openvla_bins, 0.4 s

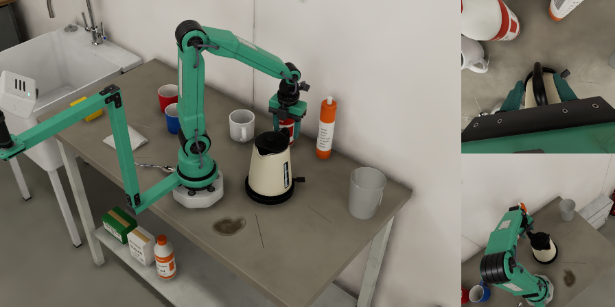R 182 -73 1686, 2 76 65, 86 31 -40, 59. Camera 2152, -2 -76 -65

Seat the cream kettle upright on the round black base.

130 91 98 141 155 96 138
